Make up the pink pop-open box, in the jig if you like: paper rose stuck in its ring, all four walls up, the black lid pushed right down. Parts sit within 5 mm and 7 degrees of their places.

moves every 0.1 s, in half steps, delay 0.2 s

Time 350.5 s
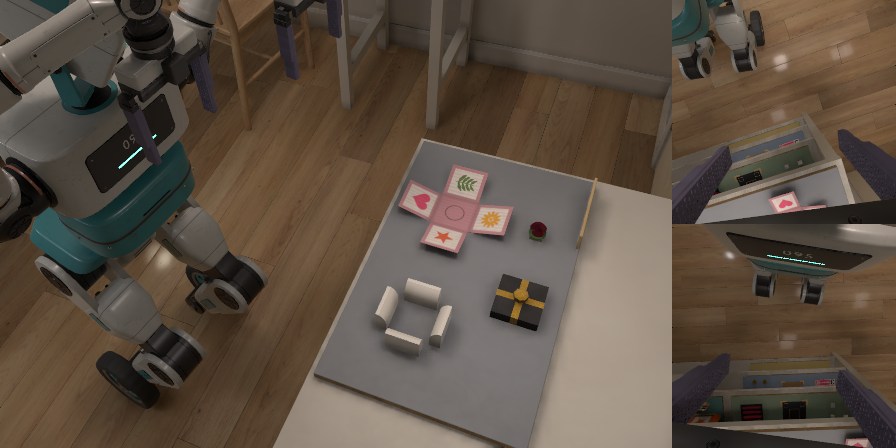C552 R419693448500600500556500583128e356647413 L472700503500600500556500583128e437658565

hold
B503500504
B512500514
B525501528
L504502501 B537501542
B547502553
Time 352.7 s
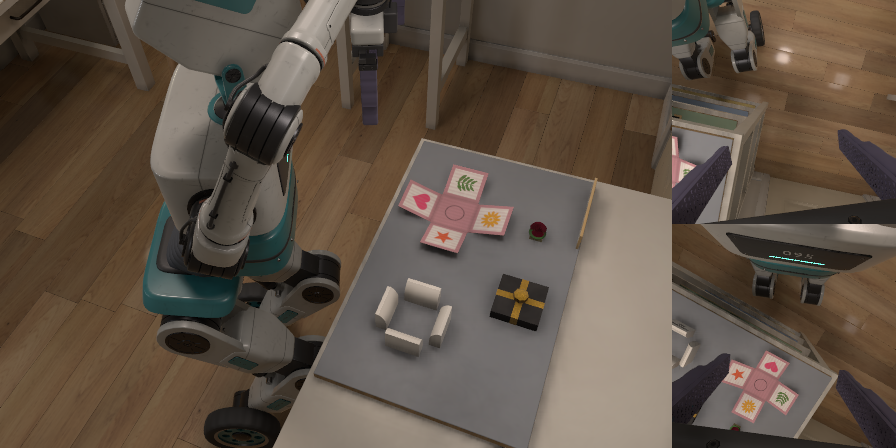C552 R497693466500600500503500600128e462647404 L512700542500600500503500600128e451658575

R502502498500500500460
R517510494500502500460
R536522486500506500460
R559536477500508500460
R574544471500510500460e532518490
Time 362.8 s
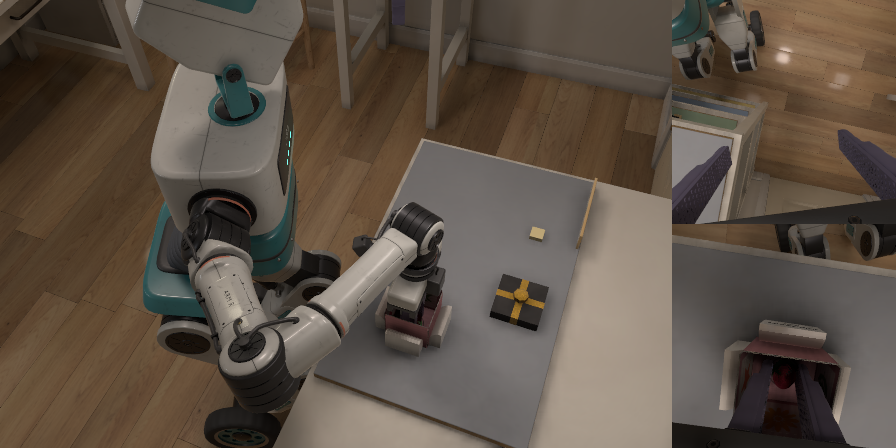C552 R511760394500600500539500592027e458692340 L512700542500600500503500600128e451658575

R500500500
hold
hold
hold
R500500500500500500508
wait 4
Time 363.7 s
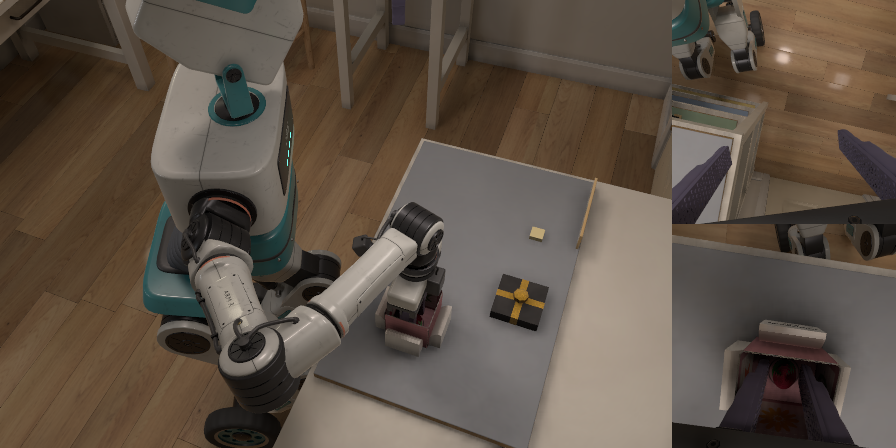C552 R511760394500600500539500592035e458692340 L513700542500600500503500600128e451658575

hold
R500482500
R498462500
R500436500
R502418500
R508418501500504500500e500464516
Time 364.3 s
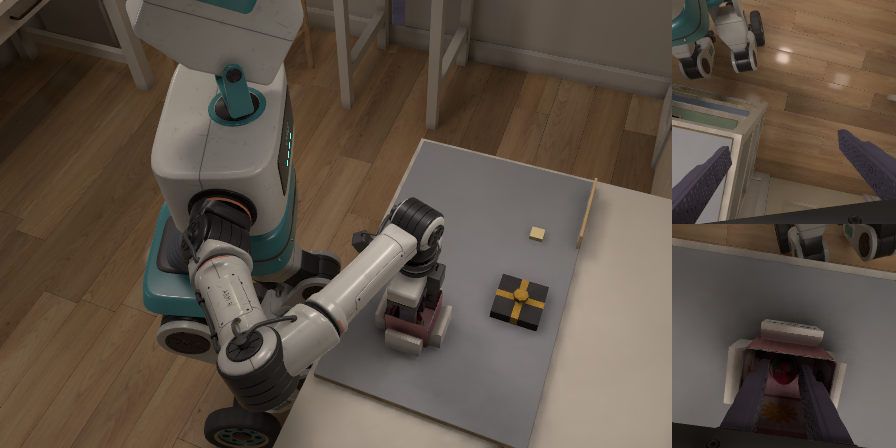C552 R511756394500600500539500592035e458691340 L513700542500600500503500600128e451658575

R520430505500508500500
R547456508500512500500
R577482512500518502500
R597498514500522500500e564472554
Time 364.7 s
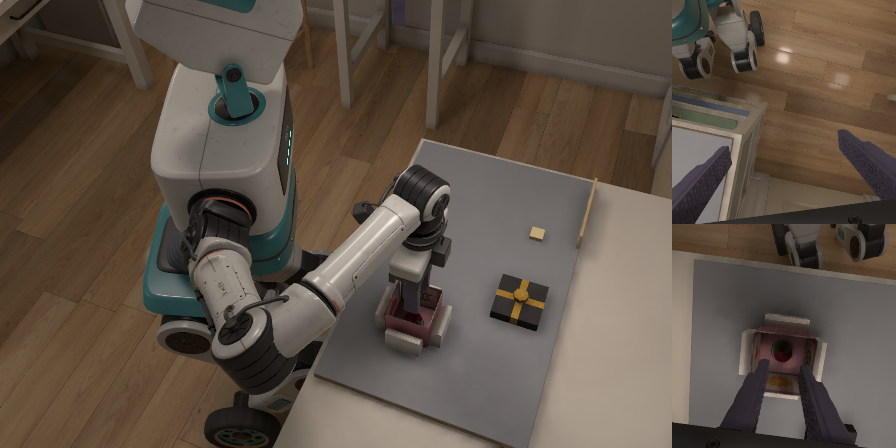C552 R513739394500600500542500591035e458684344 L512700542500600500503500600128e451658575

R607502516498522498500
R609502516498522498500
R607508516500522498500
R599524515500522498500
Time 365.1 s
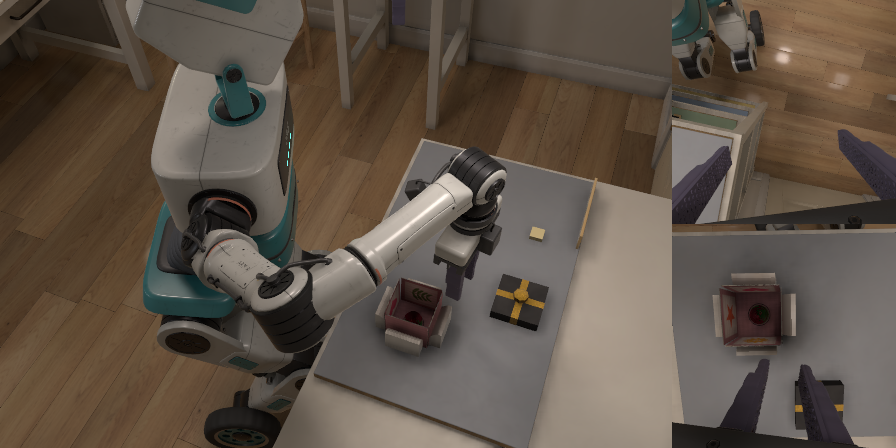C552 R533736397499600500555500583035e472678355 L512700542500600500503500600128e451658575

R583542511498520498500e555514555
R554550507498516498500
R526548503500510498500
R508530499
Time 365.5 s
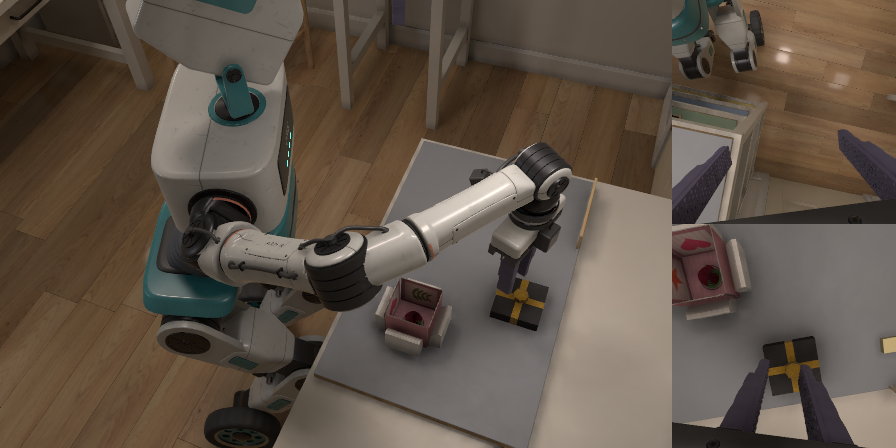C552 R554741401498600500568501573035e487680369 L513700542500600500503500600128e451658575

hold
hold
hold
R502518498498500498500
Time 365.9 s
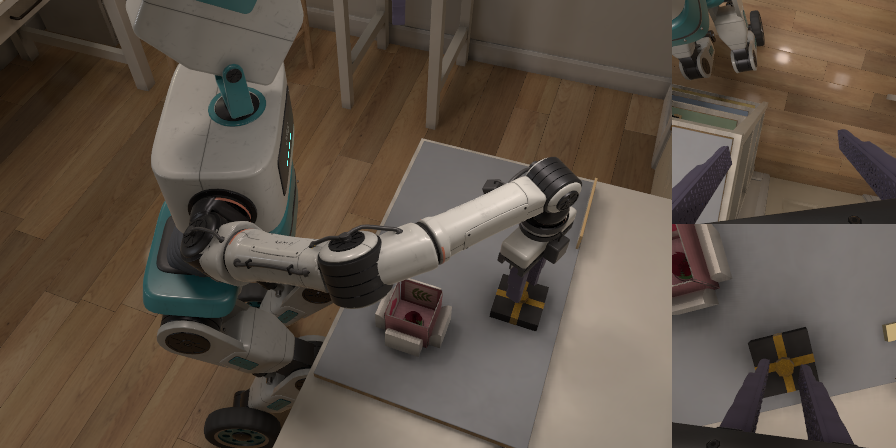C552 R557748401499600500571501570035e489683370 L513700542500600500503500600128e451658575

R502534500
R500536500
R500528500
R500514500
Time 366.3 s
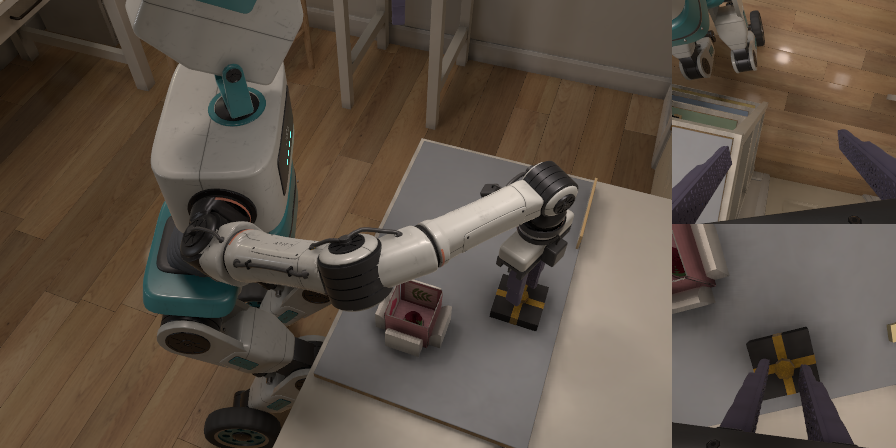C552 R558751401500600499571500570035e489684370 L513700542500600500503500600128e451658575

R500504500
hold
R500500500500500500484
hold
hold
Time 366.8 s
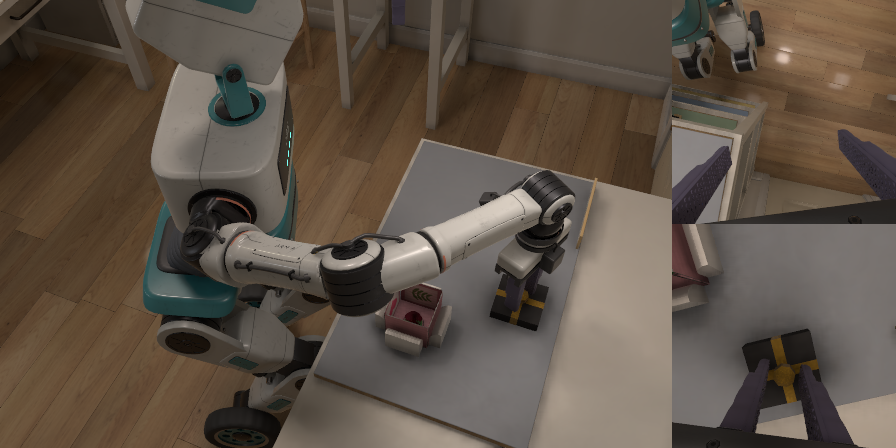C552 R558755401500600499571500570035e490685369 L513700542500600500503500600128e451658575

hold
hold
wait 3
R500480500
R498454500
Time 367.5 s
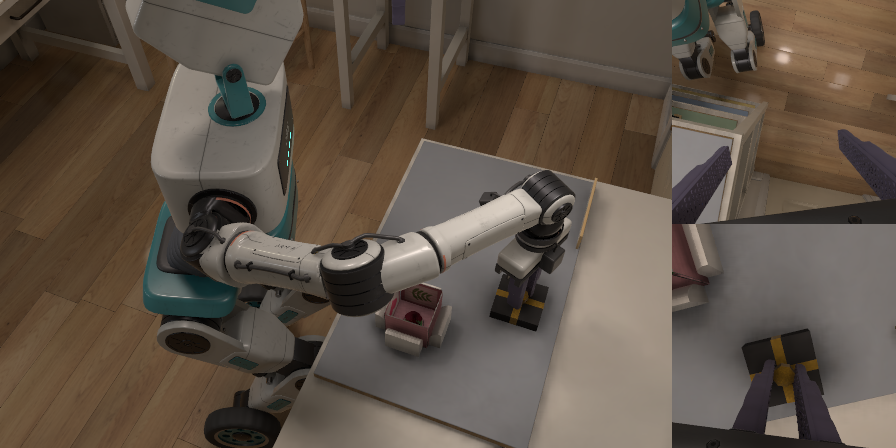C552 R558755401500600499571500570023e490685369 L513700542500600500503500600128e451658575

R490430499
R476418497
R453426492e460464481
R429446489e446468463
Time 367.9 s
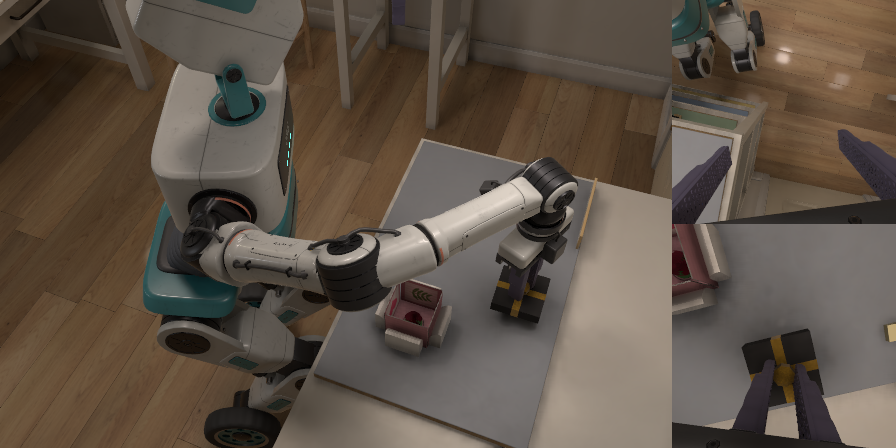C552 R557746401500600500571500570023e488682370 L513700542500600500503500600128e451658575

R413470487e438482448
R405488486e435494443
R403498486e435504443
R403500486e436512446
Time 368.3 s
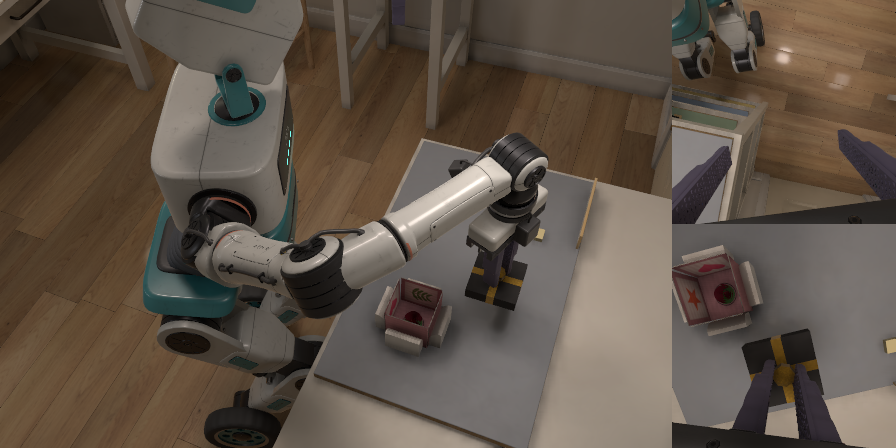C552 R542733399501600499571500570023e477676362 L512700542500600500503500600128e451658575

R405502486e438516450
R411504487e441520456
R433512491e458520468
R460520495e476518479
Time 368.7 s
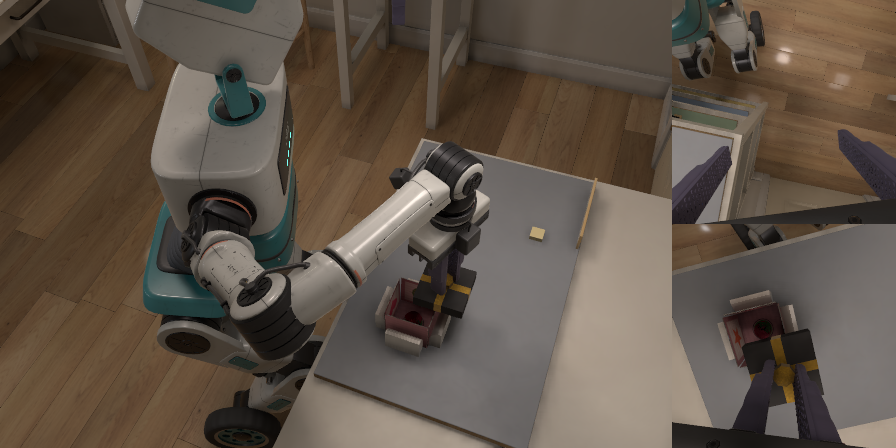C552 R521733395501600499571499570023e462678349 L513700542500600500503500600128e451658575

R484516498
R496506499
hold
hold
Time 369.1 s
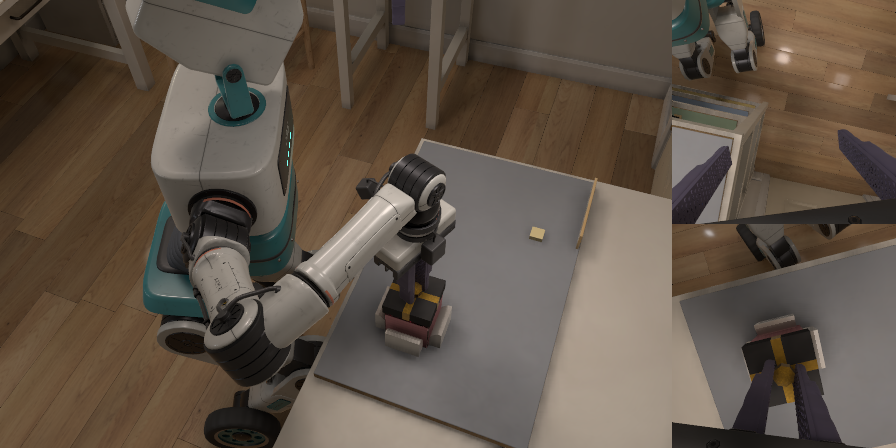C552 R511736394500600499571500570023e456681344 L513700542500600500503500600128e451658575

hold
R500502500
R500506498
R500510498
R500510500
R500510502
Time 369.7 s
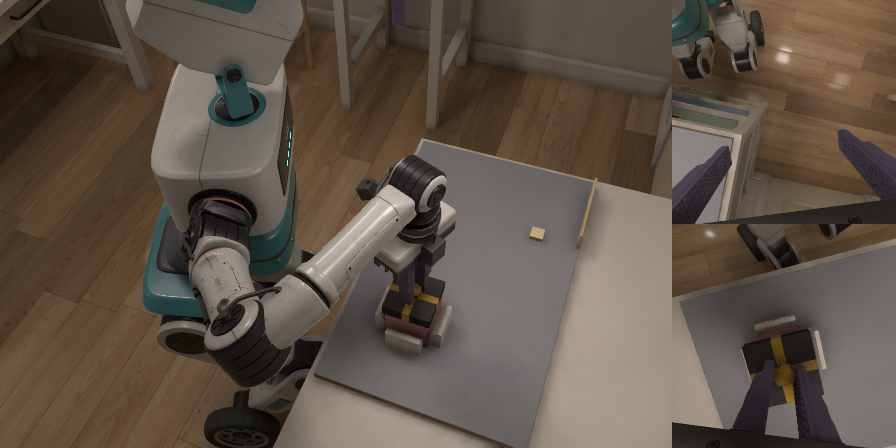C552 R511737394500600499571500570023e456682344 L513700542500600500503500600128e451658575

R500512500
R500512500
R500510500
R500510500
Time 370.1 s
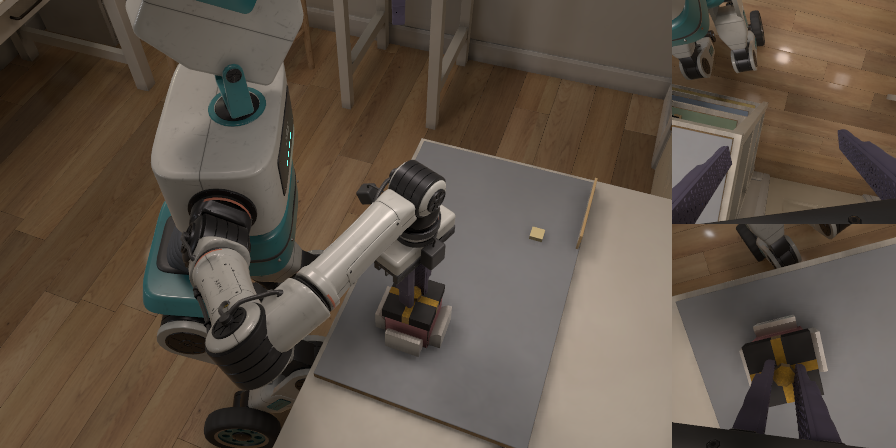C552 R511739394500600499571500570023e456683344 L513700542500600500503500600128e451658575

R500512500
R500512500
R500510500
R500506500
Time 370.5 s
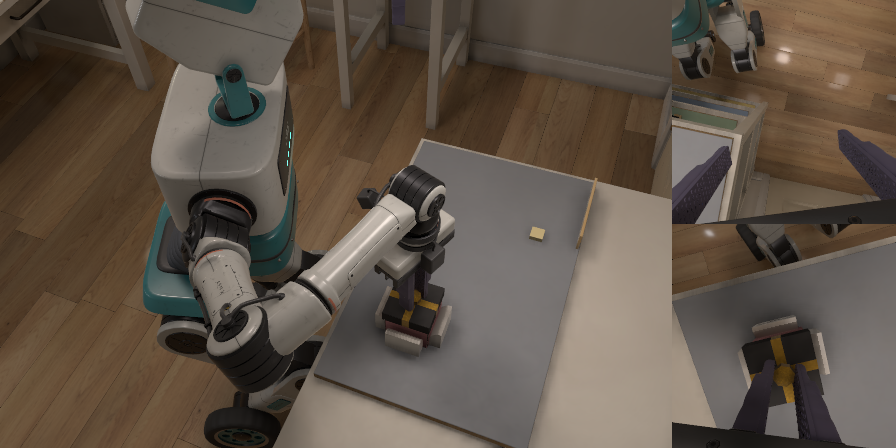C552 R511742394500600499571500570023e457684343 L513700542500600500503500600128e451658575

hold
hold
R500500500
hold
hold
hold
R500500500500500500527
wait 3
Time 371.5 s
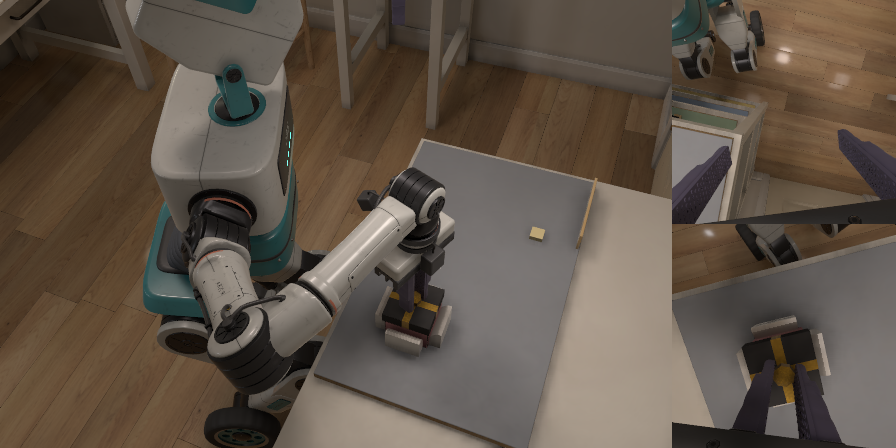C552 R511742394500600499571500570023e457684343 L513700542500600500503500600128e451658575

hold
hold
R500494500
R500474500
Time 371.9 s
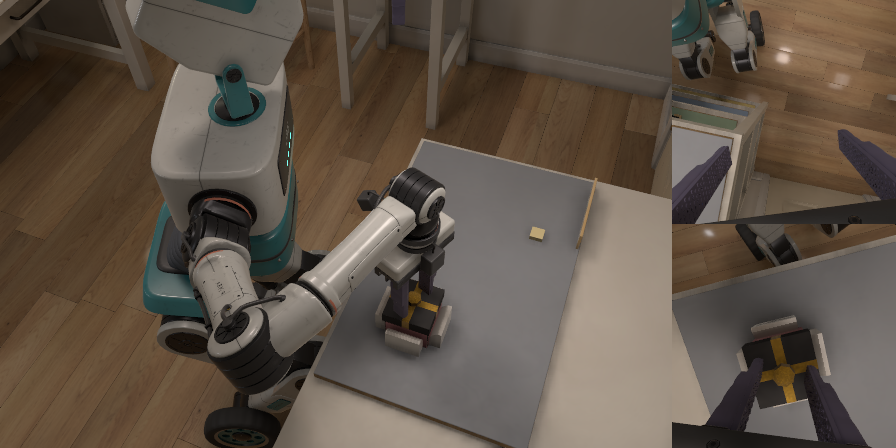C552 R511742394500600499571500570050e457684343 L513700542500600500503500600128e451658575

R494452499
R476432501
R459428503
R455446502e472486498
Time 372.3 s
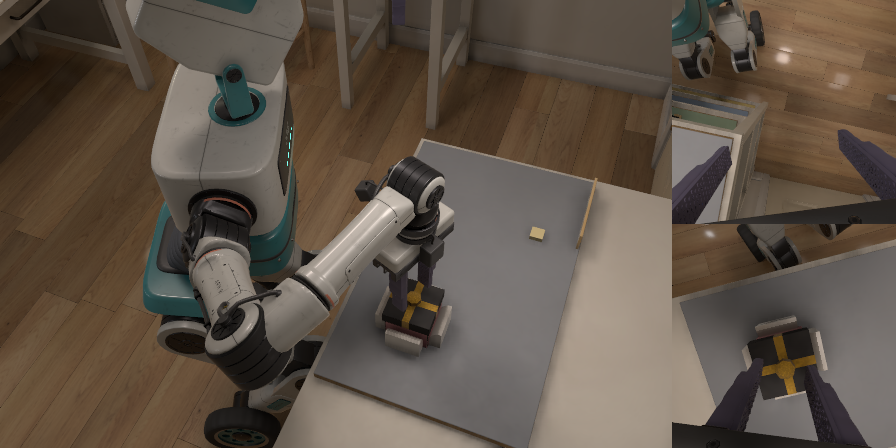C552 R510735394500600499571500570050e456683344 L513700542500600500503500600128e451658575

R464470501
R480488499
hold
hold
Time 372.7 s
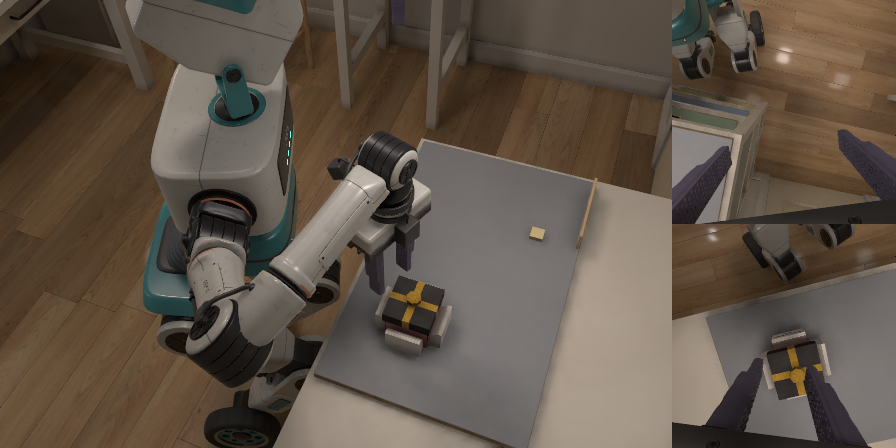C552 R501724394501600499571500570050e451680343 L512700542500600500503500600128e451658575

R500500500
hold
hold
hold
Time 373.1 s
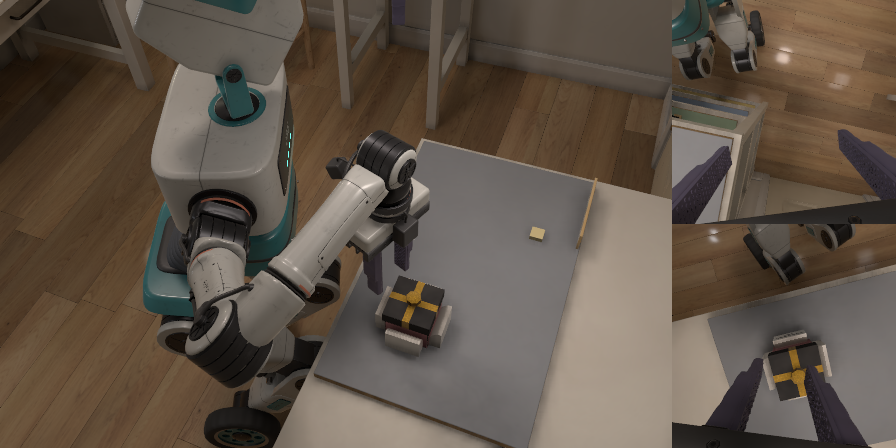C552 R501724394500600499571500570050e451680343 L513700542500600500503500600128e451658575

hold
hold
hold
hold
